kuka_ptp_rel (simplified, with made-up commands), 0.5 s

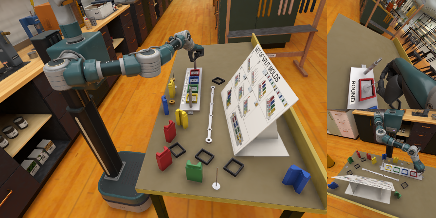R joints 84 -21 -92 56 69 -47 24, 509 401 955, 5 9 -99, 49 86 11, 0, tips 18 37 106, 19 52 108, 7 44 69, -10 41 62, -21 40 56. Torso joints 685. Base. Camera 640 -692 1481, -27 73 -62, 96 23 -14

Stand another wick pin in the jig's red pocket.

PTP_REL {A1 -0.04, A2 0.47, A3 -0.05, A4 0.69, A5 -0.24, A6 -0.03, A7 0.32}
